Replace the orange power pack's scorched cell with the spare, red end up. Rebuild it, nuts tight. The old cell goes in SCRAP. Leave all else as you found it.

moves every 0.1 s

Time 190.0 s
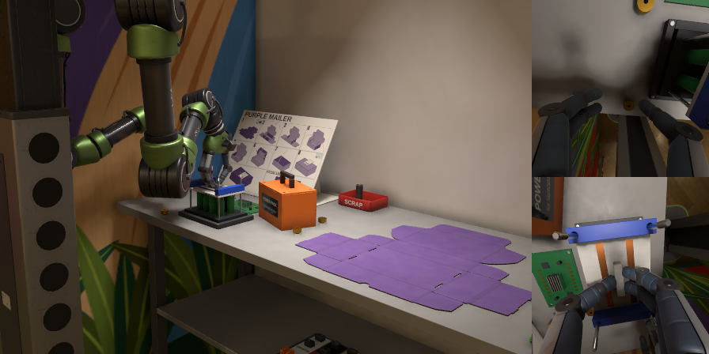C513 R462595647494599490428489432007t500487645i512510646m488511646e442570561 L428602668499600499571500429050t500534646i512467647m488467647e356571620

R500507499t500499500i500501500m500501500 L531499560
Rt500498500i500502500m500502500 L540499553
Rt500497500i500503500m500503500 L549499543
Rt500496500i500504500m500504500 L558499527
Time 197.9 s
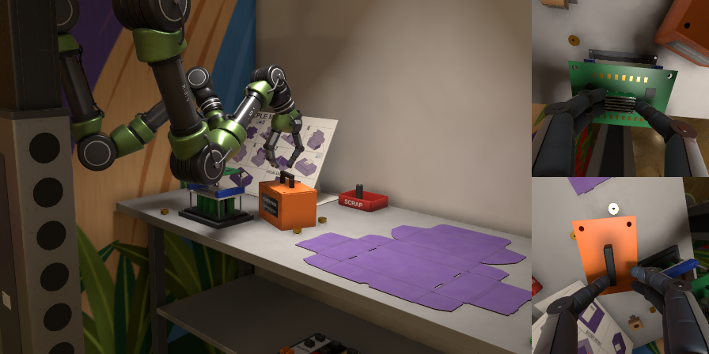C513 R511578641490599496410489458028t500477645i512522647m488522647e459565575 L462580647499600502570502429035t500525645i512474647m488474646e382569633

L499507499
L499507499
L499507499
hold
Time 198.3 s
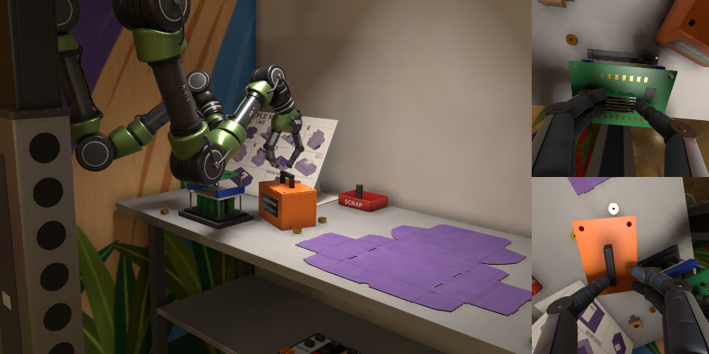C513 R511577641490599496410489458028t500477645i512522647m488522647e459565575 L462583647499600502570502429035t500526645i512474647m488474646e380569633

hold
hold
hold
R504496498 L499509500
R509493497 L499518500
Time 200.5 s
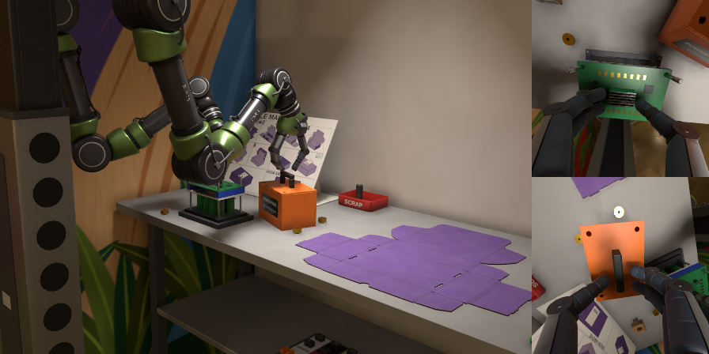C513 R514580640490599495410489458028t500477645i512522647m488522647e459565574 L462585648499600502570502429038t500527645i512472647m488472646e379569632

R500517499t500505500i500495500 L493474553t500497500i500505500m500505500
R499511499t500505500m500495500 L491486564499500500500t500497500i500503500m500502500
Rt500505500i500495500m500494500 L490500568t500491498i500507498m500506499
Rt500505500i500495500m500494500 L489512568t500497499i500503499m500502499
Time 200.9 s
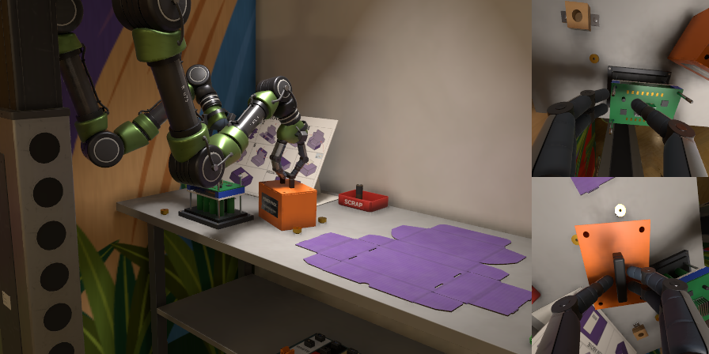C513 R514585640490599495410489458017t500482645i512517647m488516647e458566573 L460579666499600501570501429028t500522645i512478646m488476646e385567640

Rt500505500i500495500m500494500 L490530558t500502500i500499500m500501500
Rt500505500i500495500m500499500 L492545547500499499500t500504501m500499501
Rt500501499i500499499m500498499 L495554531t500503501i500498501
Rt500508497i500494498m500493497 L496556519
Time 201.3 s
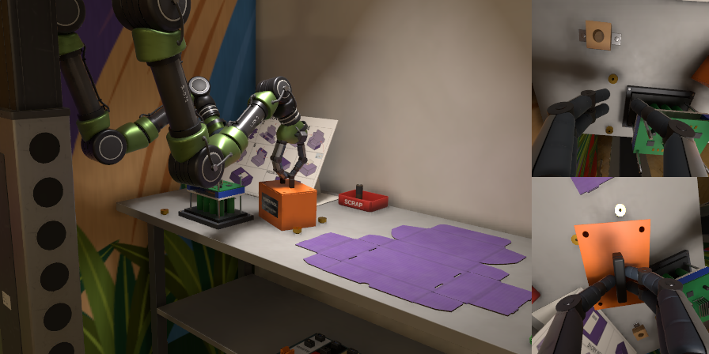C513 R514585640490599496410489458011t500485646i512514647m488514647e458566573 L458588681499600500570500429029t500523645i512477646m488477646e383567644

R500497499t500515493i500489495m500487495 L497548509
R500496499t500519491i500485494m500484493 L498537503
R500495500 L499522500
Rm500484493 L499511499
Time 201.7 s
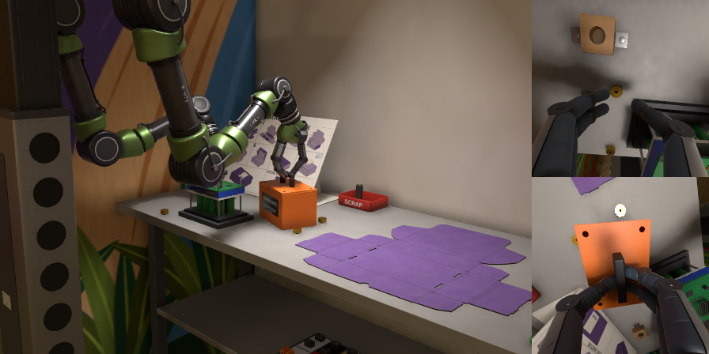C513 R514585640490599495410489458008t500487645i512513646m488512647e458566573 L457604685500600500571500429030t500524645i512477647m488477647e381568642

hold
R499498499
hold
hold
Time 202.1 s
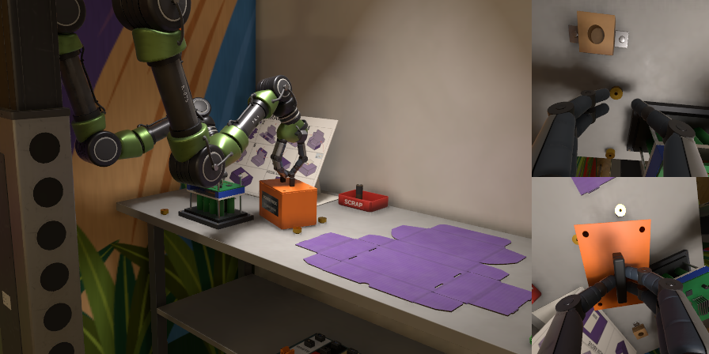C513 R514584641490599496410489458008t500487645i512513646m488512647e458566573 L457605685500600500571500429030t500524645i512477647m488477647e380568642

R499497499 L499498499
R499493499e501494501 L499494499e501494501
R499487499e501487501 L499487499e501487501
R499479499e500479501 L499480500e501479501
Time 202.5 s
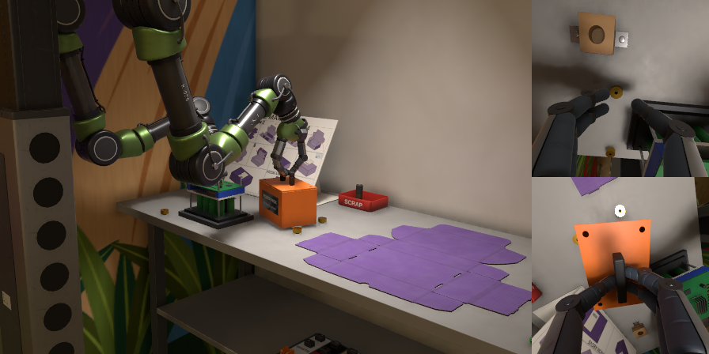C513 R514583640490599495410489458008t500487645i512513646m488512647e458564573 L457604684500600500571500429030t500524645i512477647m488477647e380567642

R499472499e501474502 L499473500e502474502
R499466499e502471503 L499467500e502472502
R499464500e502470504 L500465499e502471502
R500466500e502470503 L500467499e502471502
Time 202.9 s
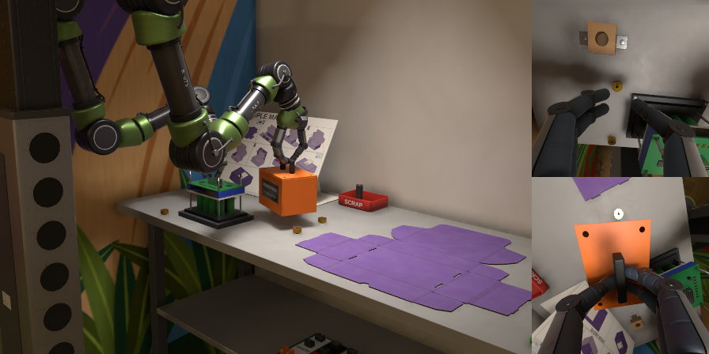C513 R514575640490599496410489458008t500487645i512513646m488512647e459556573 L457596685500600500571500429030t500524645i512477647m488477647e381559642

R500469500e501470502 L500469499e502471502
R499470499e501471501 L499470499e501471501
R499471499e500471501 L499471499e501471501
R499471499e500471501 L499471499e501471501
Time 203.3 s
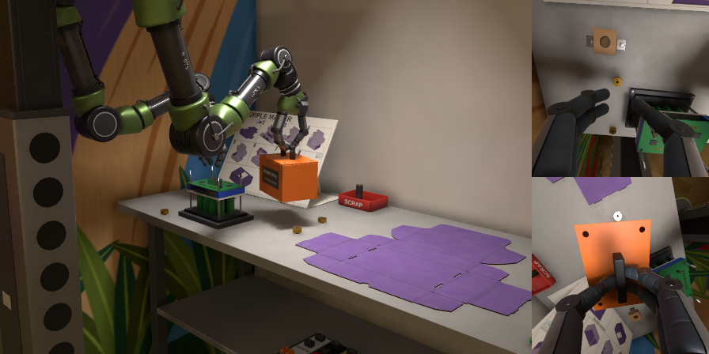C513 R514564640490599496410489458008t500487645i512513646m488512647e459547574 L457585685500600500571500429030t500524645i512477647m488477647e381550642

R499470499e501471501 L499471499e501471501
R499470499e501471501 L499471500e501471501
R499470499e501471501 L499471500e501471501
R499471499e501471501 L499472500e501471501
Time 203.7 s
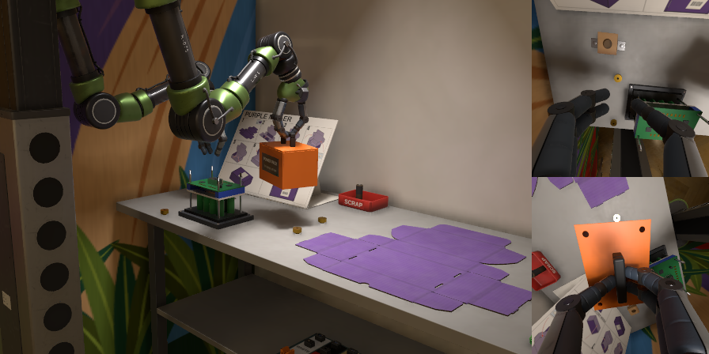C513 R514555640490599496410489458008t500487645i512513646m488512647e459538574 L457576685500600500571500429030t500524645i512477647m488477647e381541642

R499471499e501471501 L499472499e501471501
R499470499e501471501 L499471499e501471501
R499471499e501471501 L499471499e501471501
R499471499e501471501 L499471499e501471501
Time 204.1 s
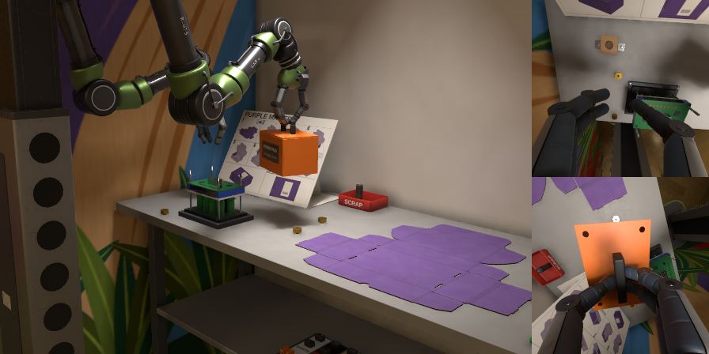C513 R514546640490599495410489458008t500487645i512513646m488512647e459529573 L457567685500600500571500429030t500524645i512477647m488477647e381532642

R500474499e500471500 L500475499e501471501
R500480499e499475499 L500480499e500474501
R499487499
L499494499
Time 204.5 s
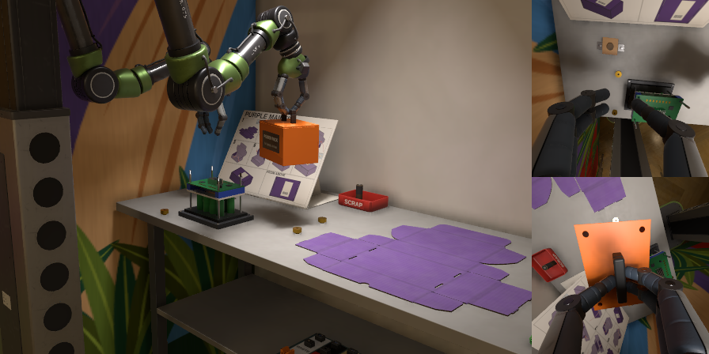C513 R515540640490599496410489458008t500487645i512513646m488512647e458521573 L457561685500600500571500429030t500524645i512477647m488477647e381524642

hold
hold
hold
R486499502500498499500
R470500504500495499500
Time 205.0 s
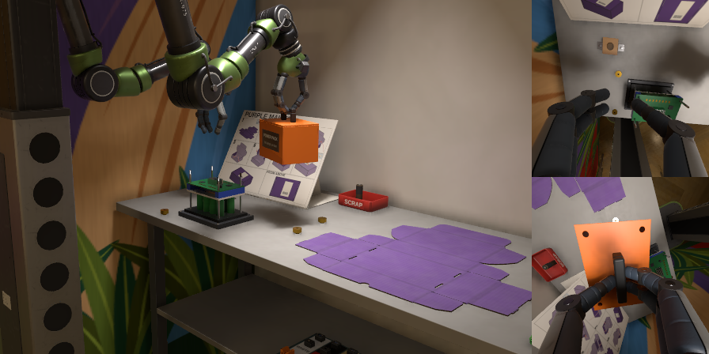C513 R514539641491599495410490457008t500487645i512513646m488512647e458521573 L457560685500600500571500429030t500524645i512477647m488477647e380523642

R451501506500491499500
R438501507500489500500
R430501509500487500500t500517492i500485493
R427502509500487500500
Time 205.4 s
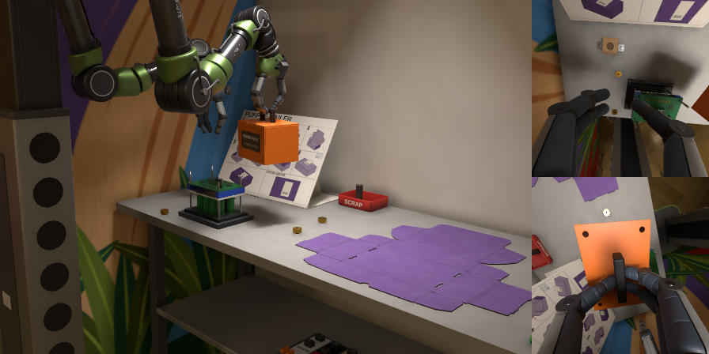C513 R497540643492600494415490448008t500487645i512513646m488512647e451523569 L457560685500600500571500429030t500524645i512477647m488477647e380523642

R426503509500486500500
R427504509500487501500
R432507508500487501500
R440510507500489501500
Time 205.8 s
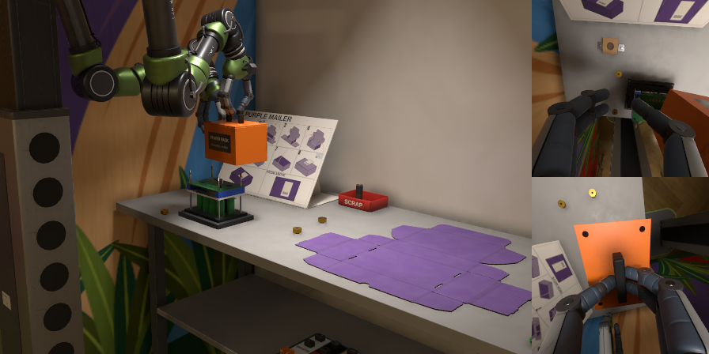C513 R474542646493600493424490436008t500487645i512512646m488512647e444525564 L457560685500600500571500429030t500524645i512477647m488477647e381523642

R456515505500491501500
R472517503500494501500
R487514500500496501500
hold
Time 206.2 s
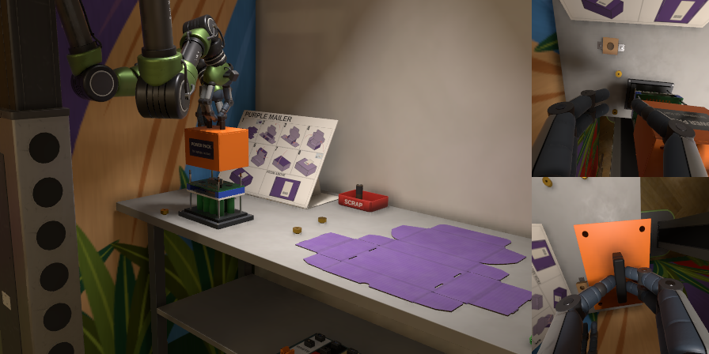C513 R463547647493599492429490430008t500487645i512512646m488512647e442525561 L457560685500600500571500429030t500524645i512477647m488477647e381523642

hold
R499500499
hold
hold
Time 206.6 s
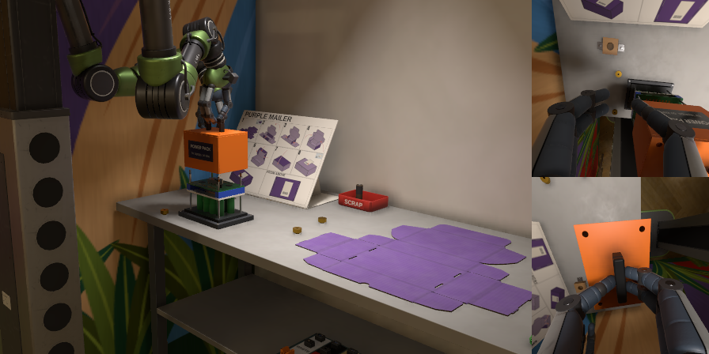C513 R463548647493599492430489430008t500487645i512512646m488512647e442525561 L457560685500600500571500429030t500524645i512477647m488477647e381523642

hold
R499505499
R499513499
R499523498
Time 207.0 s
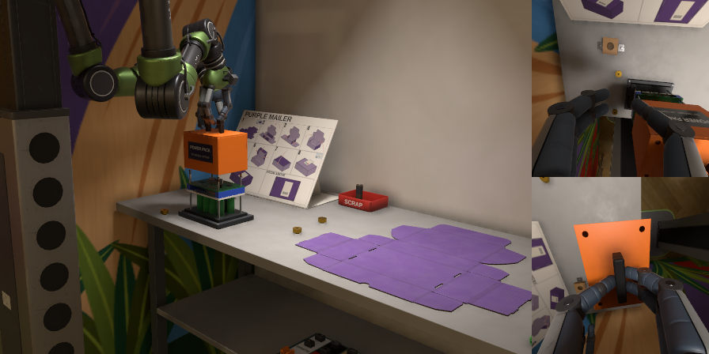C513 R463549647493599492430490430008t500487645i512512646m488512647e442525560 L457560685500600500571500429030t500524645i512477647m488477647e381523642

R499530498501500500500
R500532498
R500532499
R500530499
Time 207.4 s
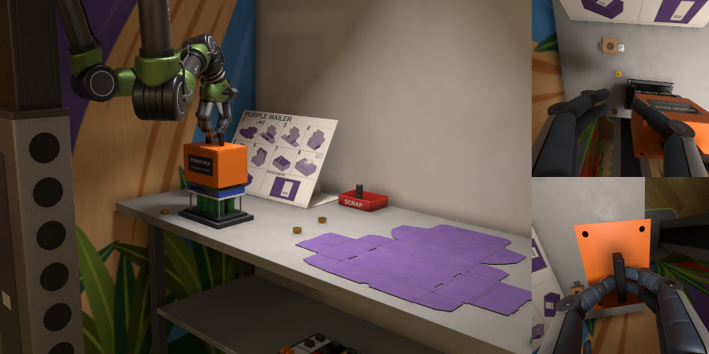C513 R463559647493599493430490430008t500487645i512512646m488512647e441526556 L457560685500600500571500429030t500524645i512477647m488477647e381523642

R500530499
R499529499
R499529499
R499526499
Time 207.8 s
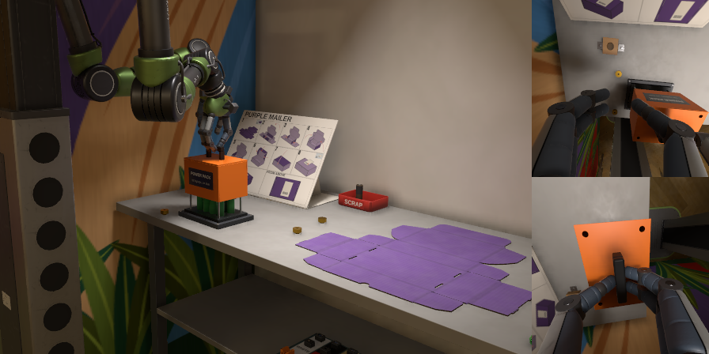C513 R463569647493599493430490430008t500487645i512512646m488512647e441526554 L457560685500600500571500429030t500524645i512477647m488477647e381523642

R500522498
R500514498
hold
R499502499
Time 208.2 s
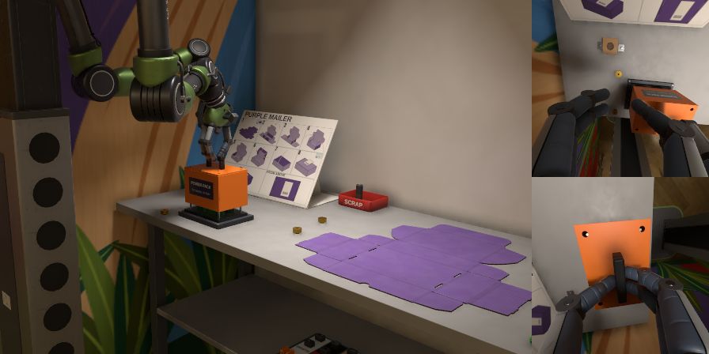C513 R463574647493599493430490430008t500487645i512512646m488512647e441526553 L457560685500600500571500429030t500524645i512477647m488477647e381523642

hold
hold
hold
R500500499
R500502499
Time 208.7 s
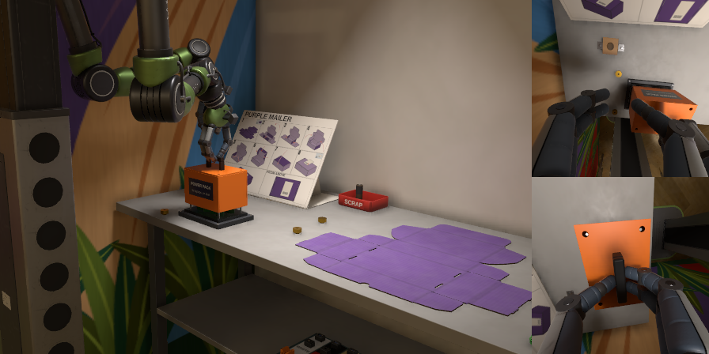C513 R463575647493599493430490430008t500487645i512512646m488512647e441526553 L457560685500600500571500429030t500524645i512477647m488477647e381523642

R500504499
R499506499
R499507499
R499507499
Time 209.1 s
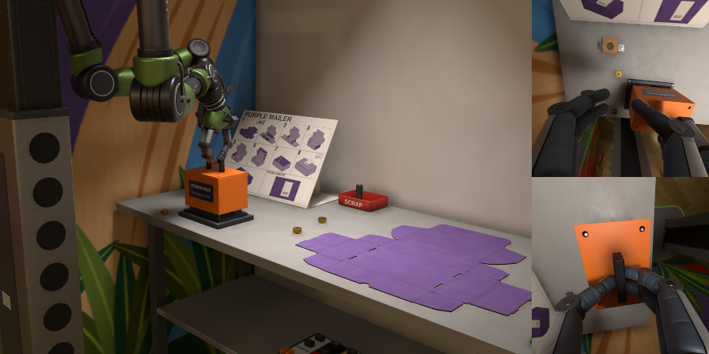C513 R463577647493599493430490429008t500487645i512512646m488512647e441526553 L457560685500600500571500429030t500524645i512477647m488477647e381523642

R500507499
R500506499
R500506499
hold
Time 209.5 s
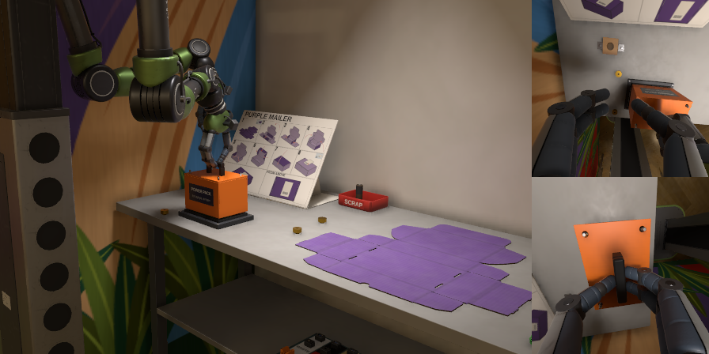C513 R463579647493599493430490430008t500487645i512512646m488512647e441526553 L457560685500600500571500429030t500524645i512477647m488477647e381523642

R499502499
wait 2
Rt500516493i500486494m500485494
R500500499t500508497i500493498m500493498
R500501499t500499500i500501500m500501500
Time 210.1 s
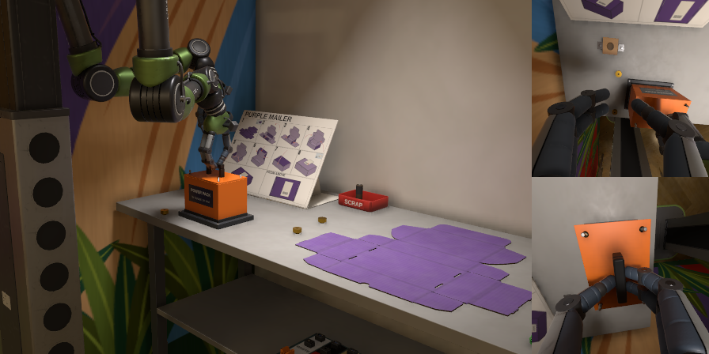C513 R463580647493600493430490430009t500486645i512513646m488513647e441526553 L457560685500600500571500429030t500524645i512477647m488477647e381523642

Rt500498500i500502500m500502500
Rt500498500i500503500m500503500
Rt500497500i500503500m500503500
Rt500493500i500507500m500507500
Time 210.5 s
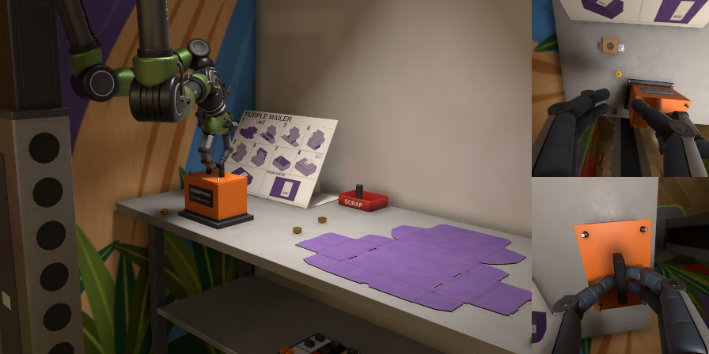C513 R463580647493599493430490430016t500483645i512516646m488516647e441526553 L457560685500600500571500429030t500524645i512477647m488477647e381523642

hold
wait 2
Rt500499500
hold
hold
